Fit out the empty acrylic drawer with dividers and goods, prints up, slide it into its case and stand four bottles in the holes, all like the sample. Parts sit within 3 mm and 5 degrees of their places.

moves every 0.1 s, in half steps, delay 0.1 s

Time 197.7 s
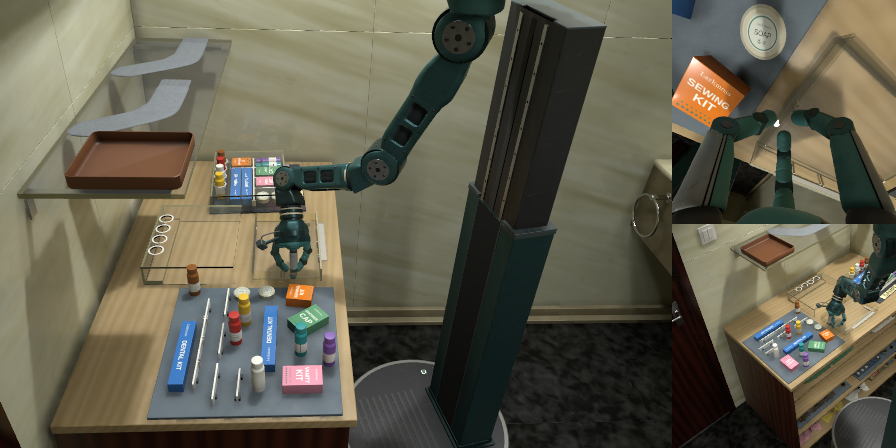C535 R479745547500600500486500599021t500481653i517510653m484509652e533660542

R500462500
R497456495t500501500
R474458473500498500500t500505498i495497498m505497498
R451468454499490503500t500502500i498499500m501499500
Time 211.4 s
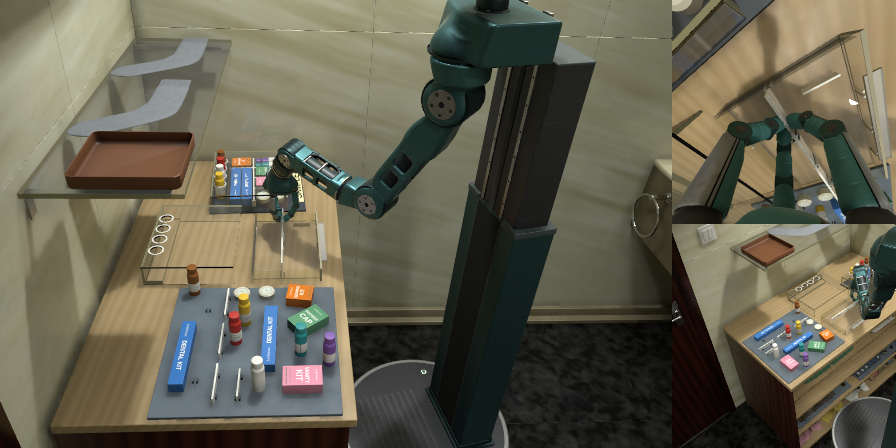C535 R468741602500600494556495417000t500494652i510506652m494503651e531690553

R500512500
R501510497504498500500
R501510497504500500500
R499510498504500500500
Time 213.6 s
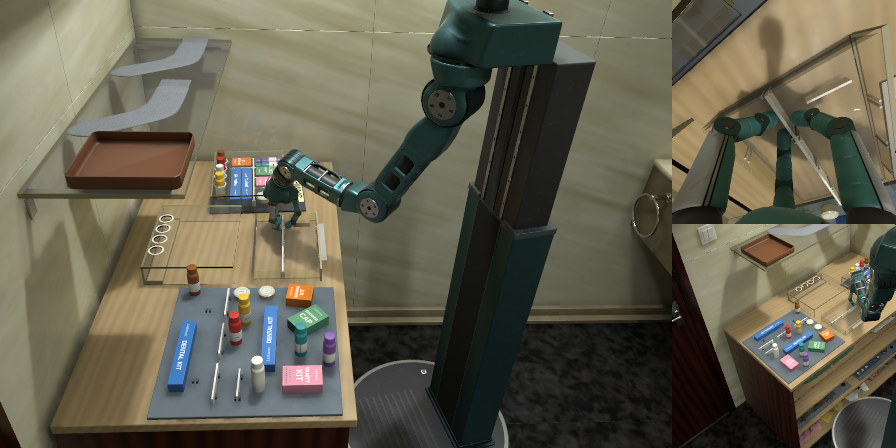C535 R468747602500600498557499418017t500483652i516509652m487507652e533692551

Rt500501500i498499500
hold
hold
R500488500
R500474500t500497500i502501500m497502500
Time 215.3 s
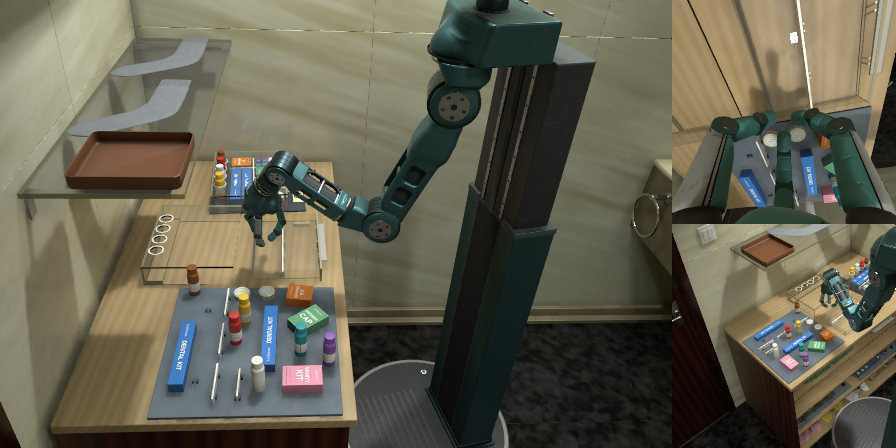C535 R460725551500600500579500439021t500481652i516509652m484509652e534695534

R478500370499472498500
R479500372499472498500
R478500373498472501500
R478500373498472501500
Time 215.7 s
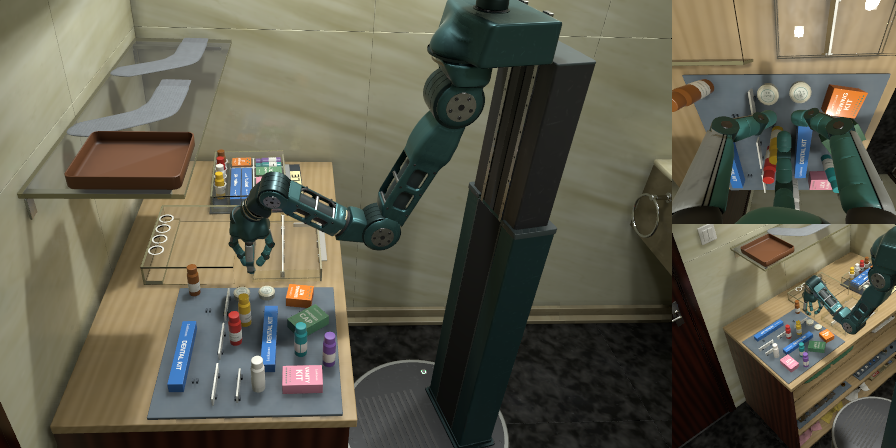C535 R456725523500600500590500456021t500481652i516509652m484509652e531694526

R478500370498472501500
R479500372498472501500
R479500372500472500500
R478498373500474500500
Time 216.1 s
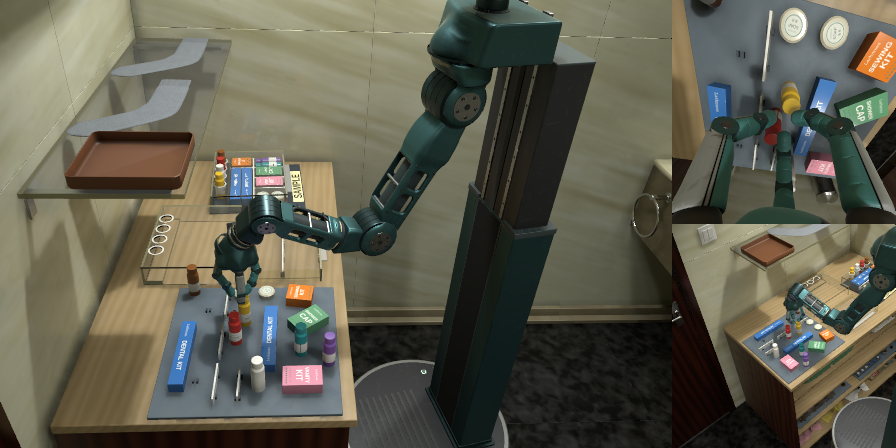C535 R452725496500600500597500476021t500481652i516509652m484509652e527691516

R478500370498476501500
R478502373498476501500
R480518378498478501500
R482534389498480501500
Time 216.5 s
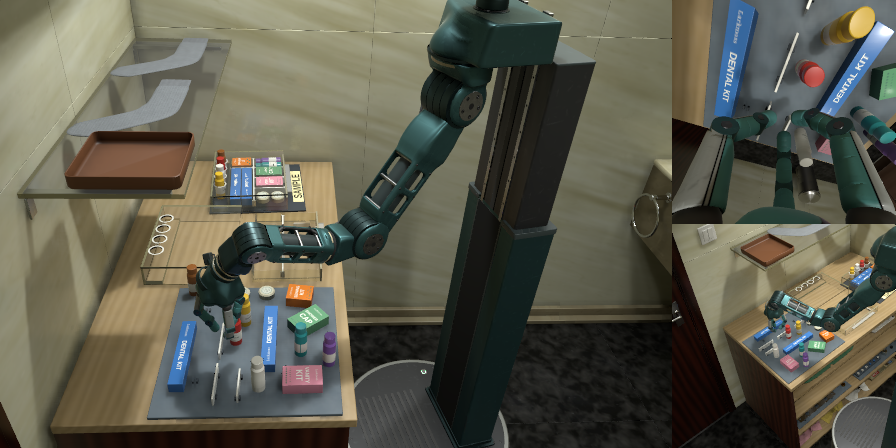C535 R447725470500600501600500494021t500481652i516509652m484509652e520683504

R489552422498484501500
R492556456498490501500
R496548484498494501500
R498532497
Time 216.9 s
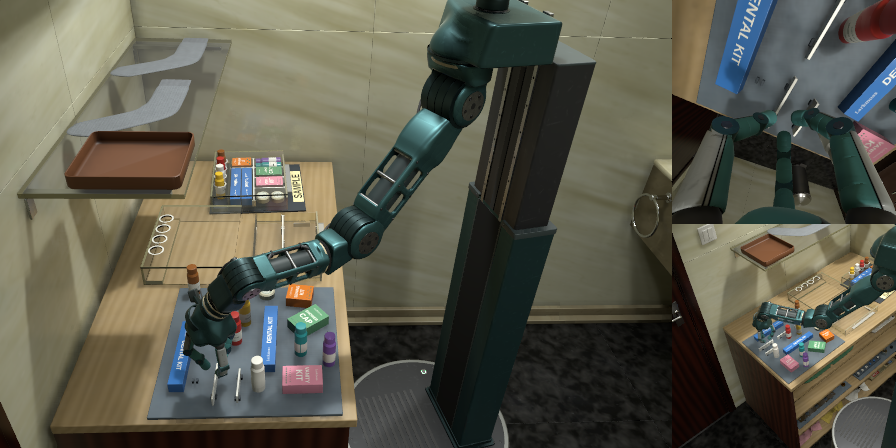C535 R445736455501600501600499504021t500481652i516509652m484509652e516676495

hold
R500504500
hold
hold
R498516501500498500500
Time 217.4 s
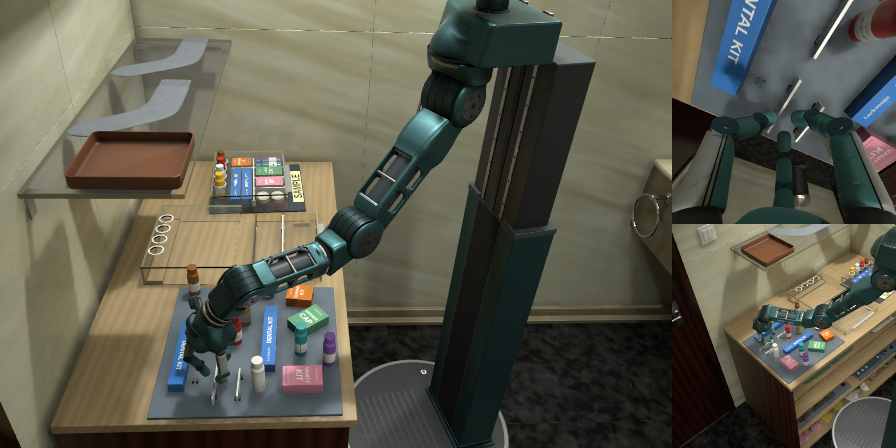C535 R445739454500600500600500504021t500481652i516509652m484509652e515676494

R497532502
R497538502500498500500
R497534499
R500528500
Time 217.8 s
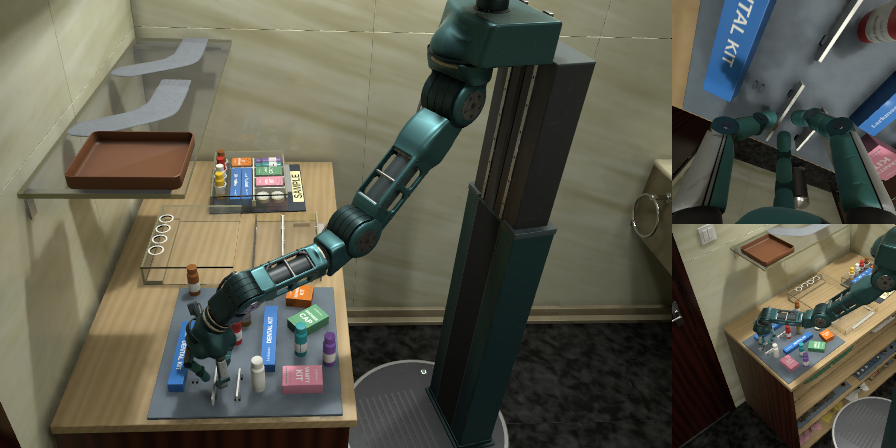C535 R444744455500600500600500505021t500481652i516509652m484509652e514675494

R500520500
R500510500
hold
hold
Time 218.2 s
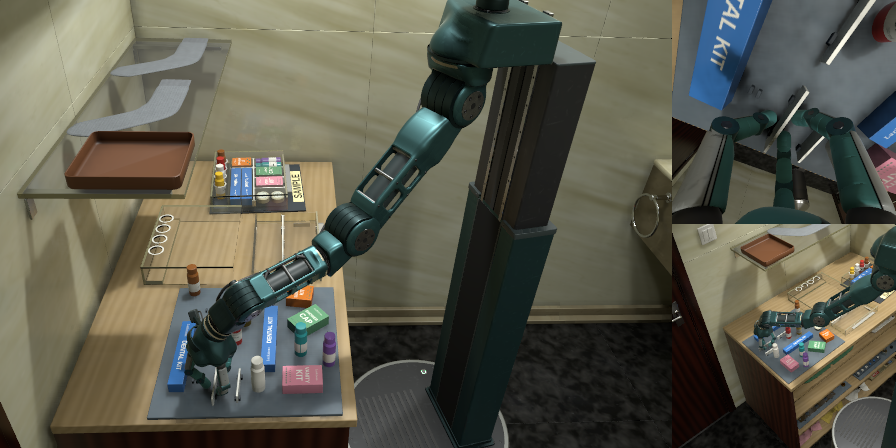C535 R444748455500600500600500506021t500481652i516509652m484509652e513673493

Rt500503500i498499500m502499500
Rt500505500i496498500m504498500
Rt500505500i496498500
Rt500505500i496497500m504498500
Rt500505500i496497500m504498500
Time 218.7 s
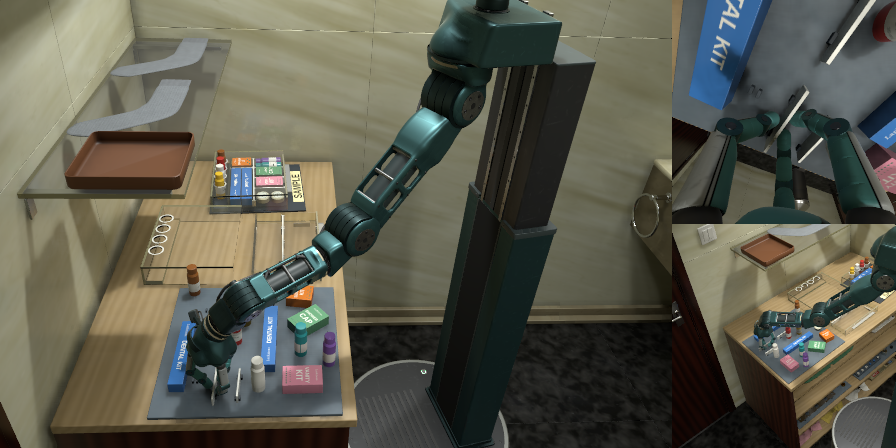C535 R444748455500600500600500506014t500485652i513508652m486508652e513674493

Rt500505500i496497500m504498500
Rt500500499i499500500m505497500
Rt500499499
Rm506497499
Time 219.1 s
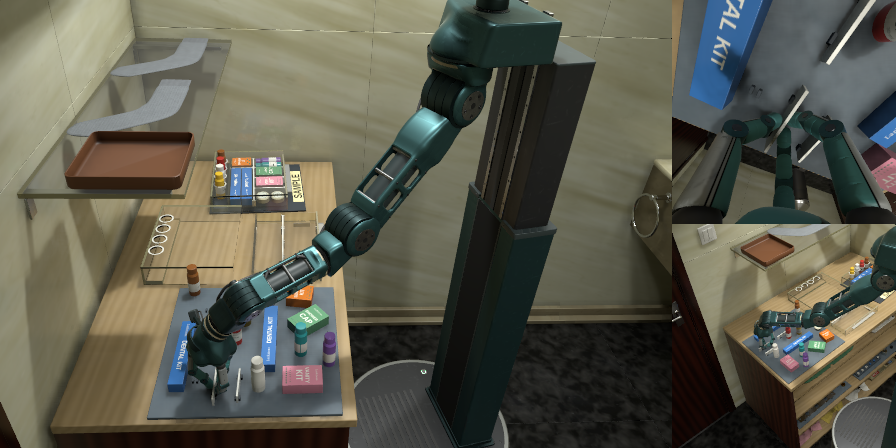C535 R444748455500600500600500506008t500488653i511506653m489506653e513674493

Rt500506498i494496497m505497497
Rt500513495i486492492m512493492
Rt500518491i481489487m518490487
Rt500518490i482490488m518489487
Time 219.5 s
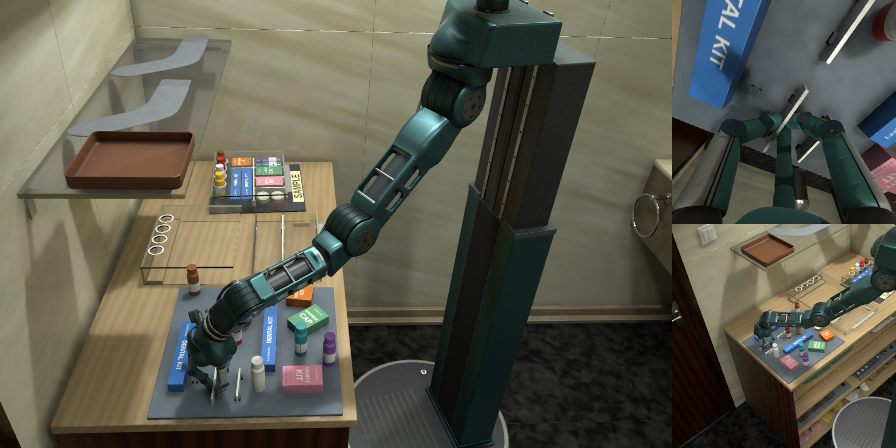C535 R445748455500600500600500506003t500488653i508505652m493504652e514674493

Ri484490489m517490487
Rt500517491m516490488
Rm516490488
Ri485490489m516489488
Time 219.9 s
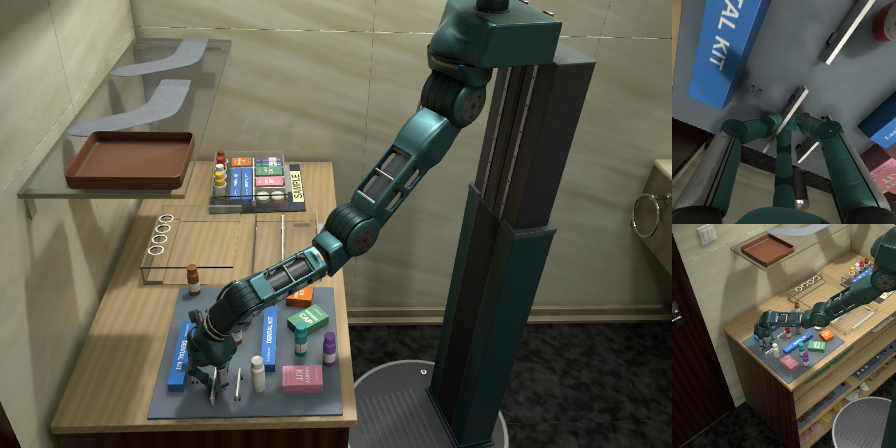C535 R445748455500600500600500506001t500489653i507504651m494504651e513674493

R500498500i485490489m516489488
R500488500i485490489m515489488
R501472502i485490489m515489488
R502446508t500517490i485489489m515489488
R506426519i485489490m515489489
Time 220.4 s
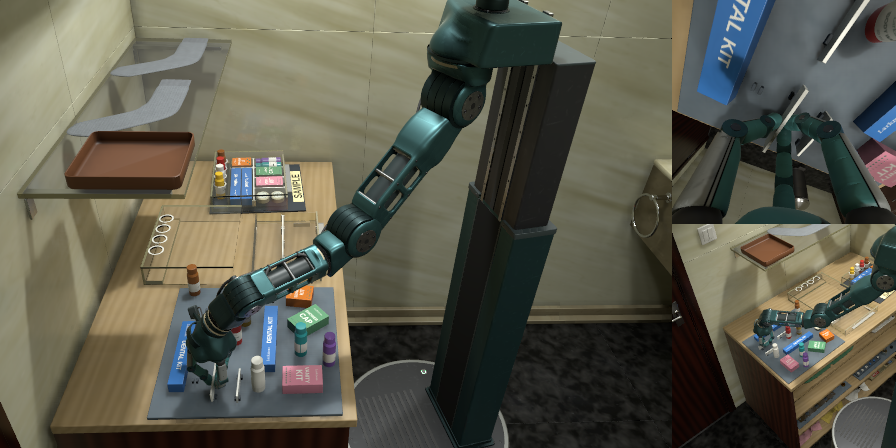C535 R445744455500600500600500506001t500489653i507504651m494504651e514675494

R515416540500506500500i486489490m515488489
R525420566502512499500i486489490m514488489
R536436594502524499500i486489489m514488488
R542456614502536499500i486489489m514488488
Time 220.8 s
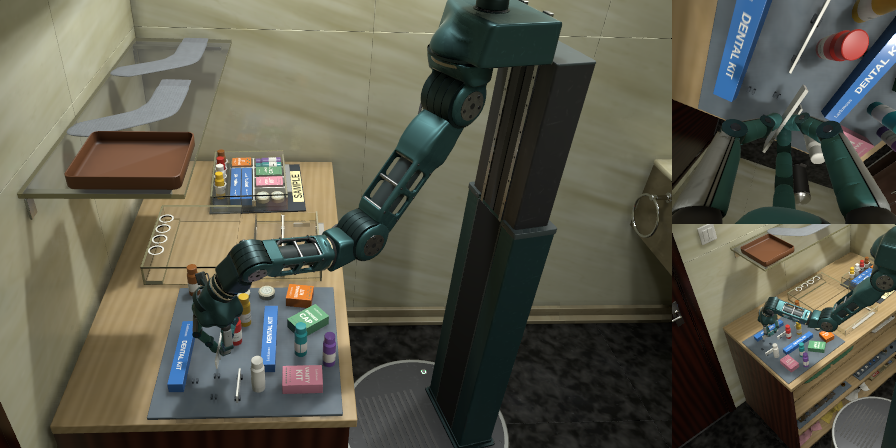C535 R448727465499600500600501500001t500489652i507504651m494504651e519681500

R548476627499548498500i486488490m514488489
R547488630499554498500i486488490m514487489
R547496630502558499500i487488490m514487489
R548500631503560498500i487488489m513487489
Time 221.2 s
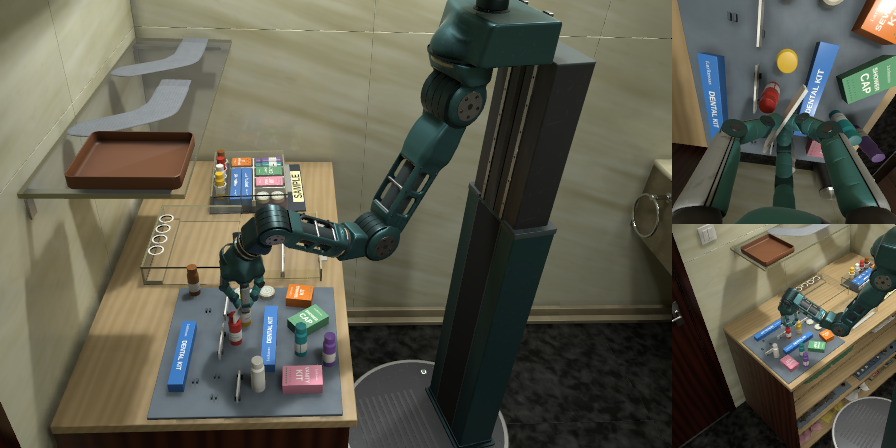C535 R458722491499600499594500466001t500489652i506504651m494504651e528690511

R548502631502564499500t500518490i487488489m513487489
R548502631502564499500i487488490m513487489
R548502631502564499500t500517491i483490488m518490487
R548502631502564499500
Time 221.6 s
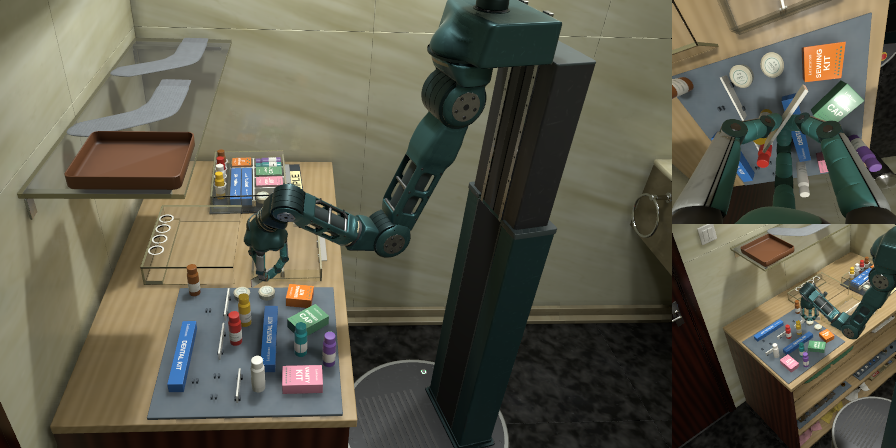C535 R468722518499600499571500429001t500489652i506504651m494504651e536695521

R548506631502562499500
R548512631502560499500
R547524630502556499500
R545538622502550499500
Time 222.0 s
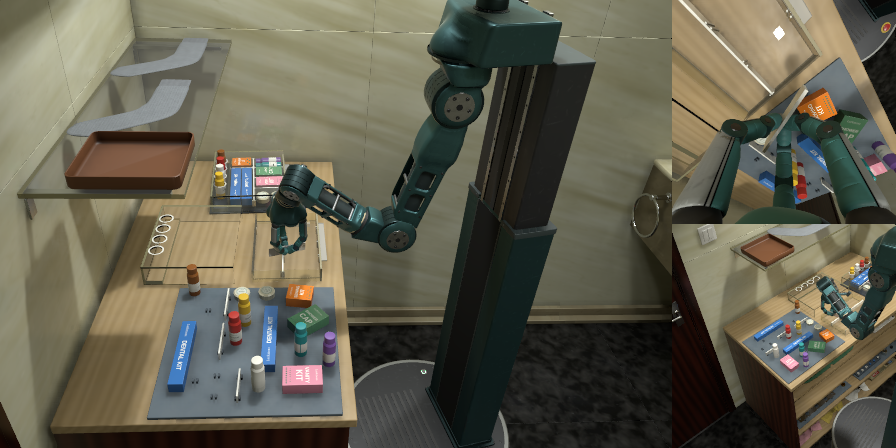C535 R478724545499600499534499406001t500489652i506504651m494504651e541697529

R535552595503538498500
R522560561503528498500
R510552531502518499500
R504534511
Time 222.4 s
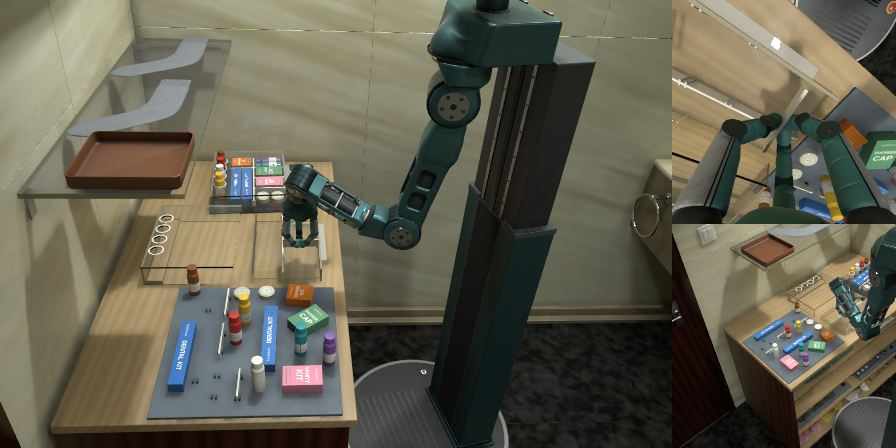C535 R484734562500600500509500400001t500489652i506504651m494504651e546698533

R501516502
R500506500
hold
hold
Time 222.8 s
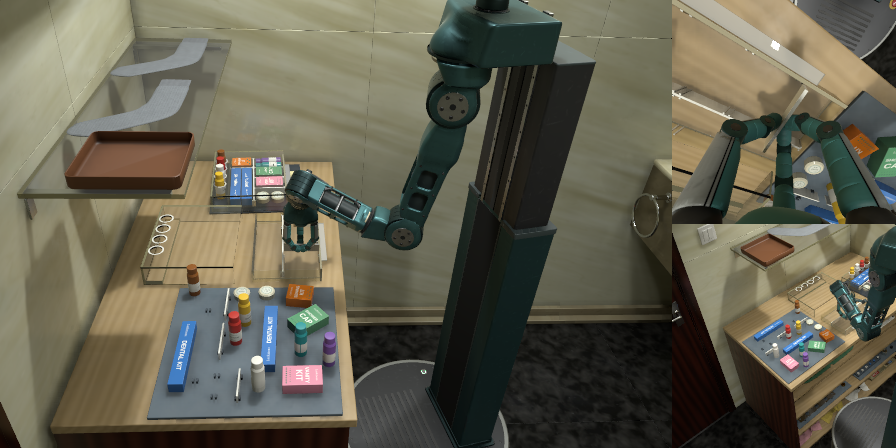C535 R484738562500600500507500400001t500489652i506504651m494504651e547699533

R498500501503502501500
R497504499509502500500
R495508498514502501500
R496510497
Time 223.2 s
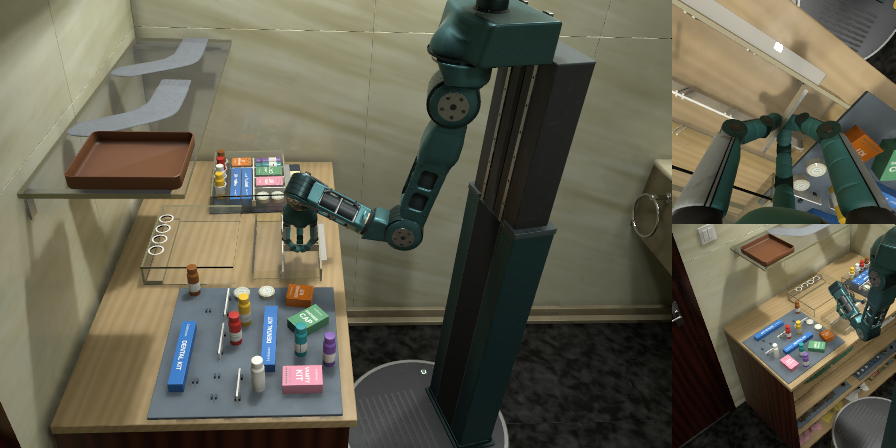C535 R484738562500600504506504400001t500489652i506504651m494504651e547699533

R499512498
R501512502
R503510501
R503510501
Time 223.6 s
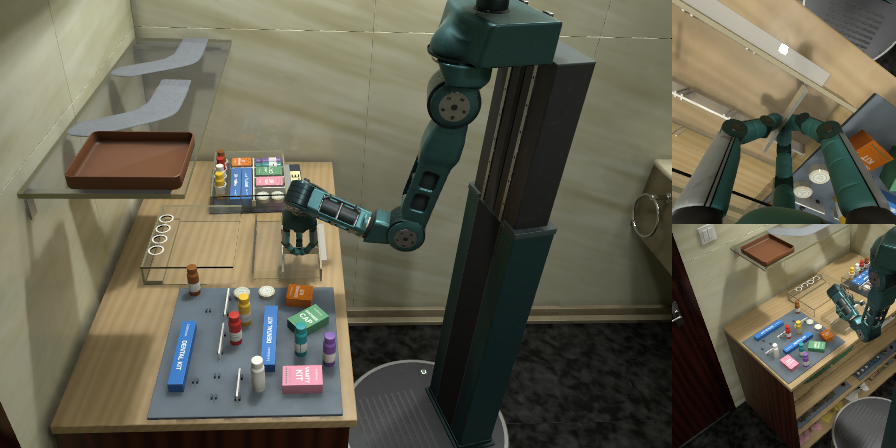C535 R483741562500600507506507400001t500489652i506504651m494504651e548699532

R502512499
R502512499
R500512500
R500512500
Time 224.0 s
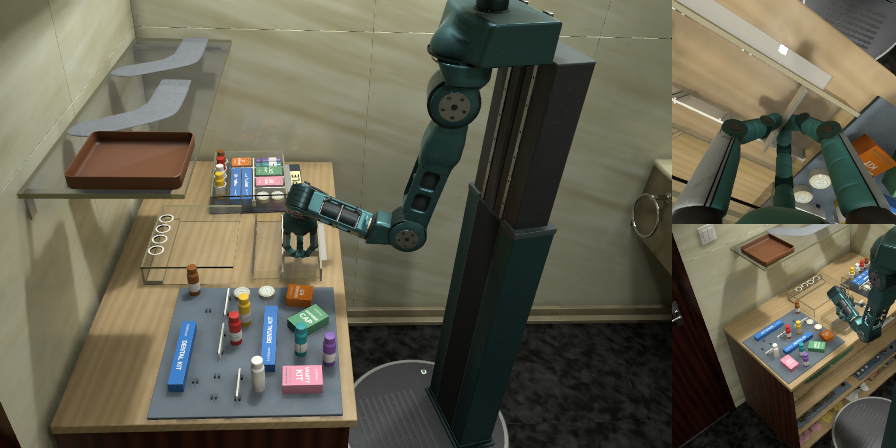C535 R484743562500600507506507400001t500489652i506504651m494504651e549699532

R500512500
R500512500
R500512500
R500512500
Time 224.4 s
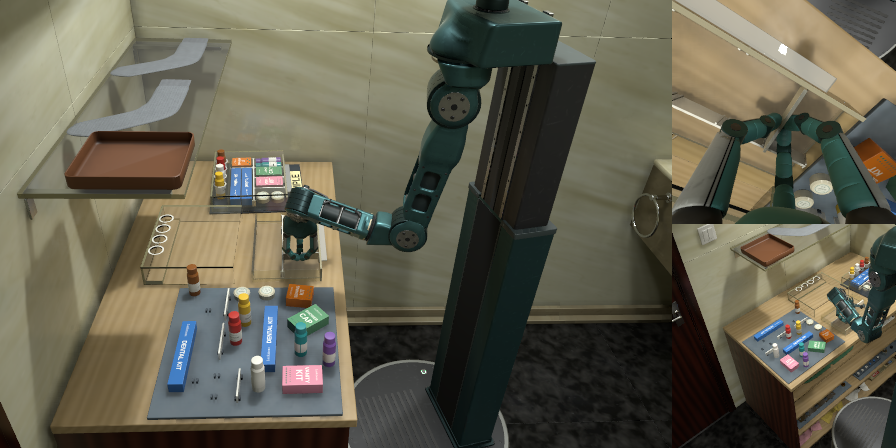C535 R484746563500600507506507400001t500489652i506504651m494504651e550699532

R500512500
R500512500
R500508500
R500500500
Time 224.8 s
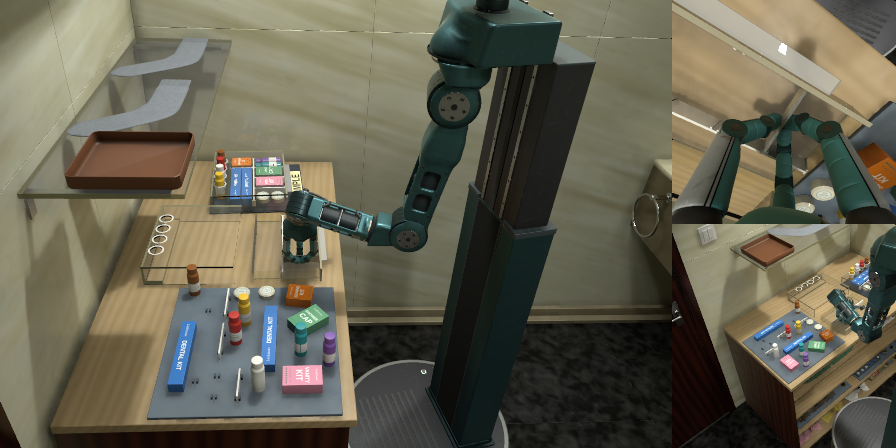C535 R484748563499600507506507400001t500489652i506504651m494504651e550699532

hold
hold
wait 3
Rt500515492i485491490m516491489
Rt500507497i493496496m507496496
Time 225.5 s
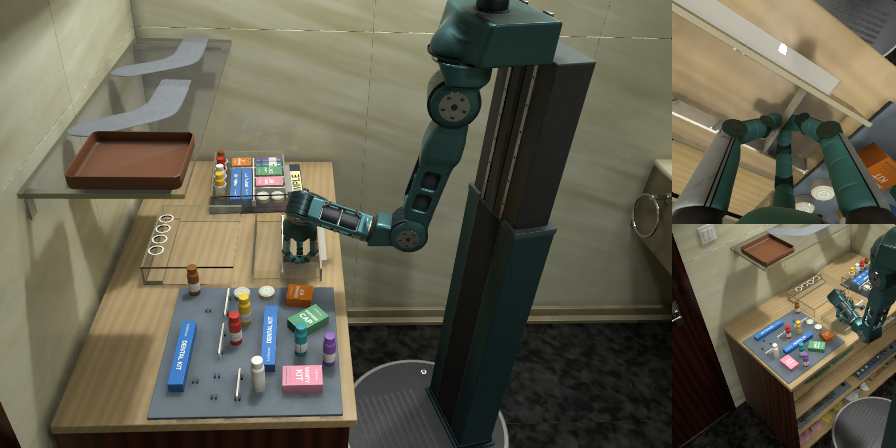C535 R484748563499600507506507400001t500489652i506504651m494504651e550699532

R499500498502500499500t500499500i501500500m499500500
hold
Rt500499500i501501500m499501500
Rt500499500i502501500m498501500
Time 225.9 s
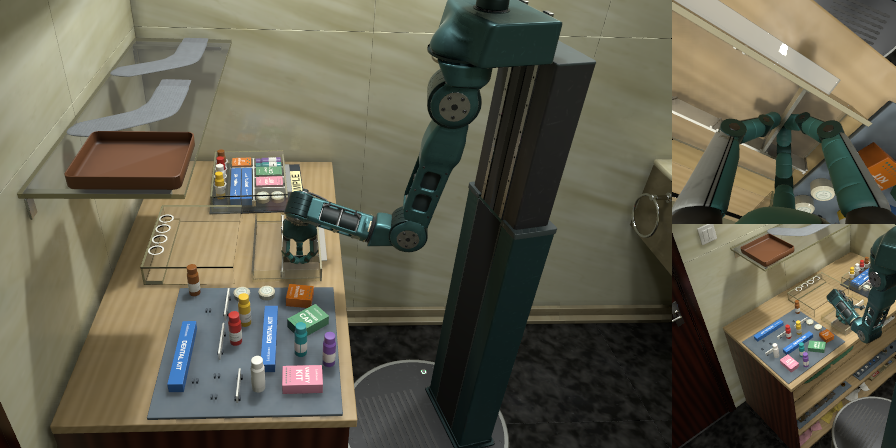C535 R484748562500600508506508400004t500486653i507504651m492504652e550699532

Rt500497500i503502500m497502500
Rt500497499i503502500
Rt500498499m498501500
Rt500500499i502501500m497502500
Rt500501500i502501501
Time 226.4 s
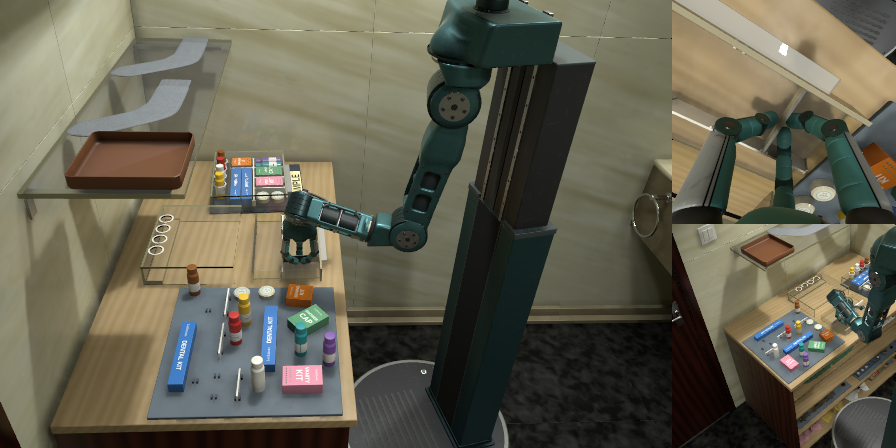C535 R484748562500600508506508400011t500483652i511506651m489506652e550699532

Ri502501501m498501501
Ri502501501
Rm499501501
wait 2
R500492500
R500480500t500499500i502501500m499501500
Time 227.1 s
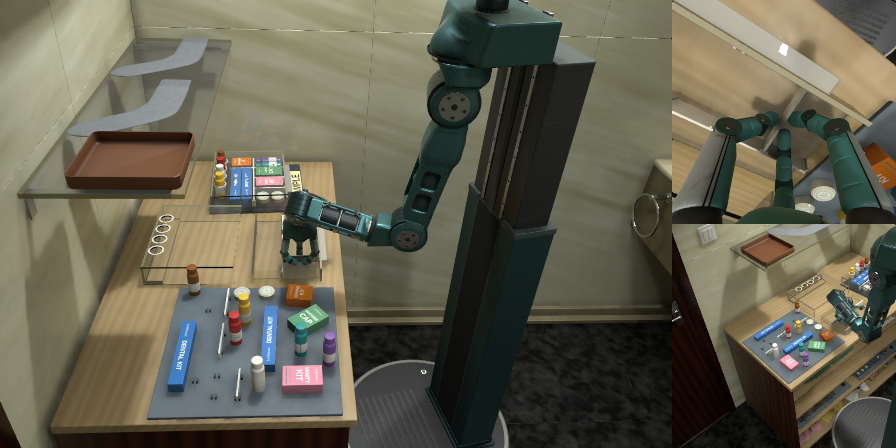C535 R484748562500600508506508400015t500484652i513508652m486508653e550699532

R500452500t500497500i503502500m497502500
R500424496500498500500
R494406473499488498500
R486406446498474497500
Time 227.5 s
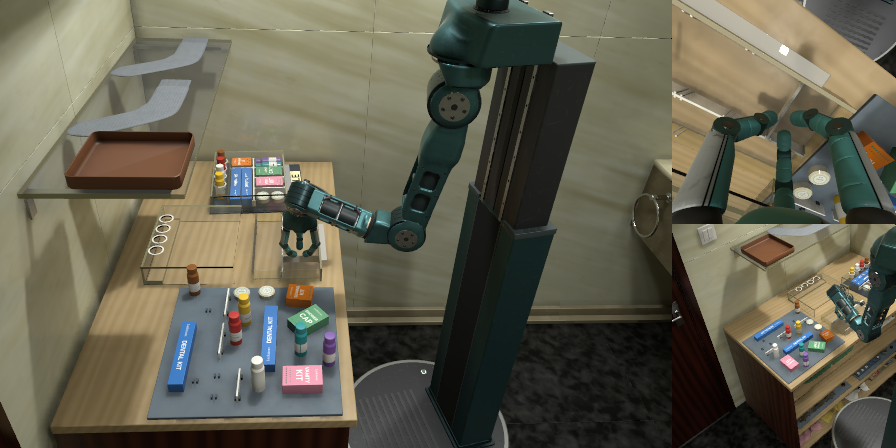C535 R484738562500600508507508401020t500482652i515509652m484509653e548699532

R477432412498462497500
R471470386496456497500
R467496370496454497500
R466502365496450497500
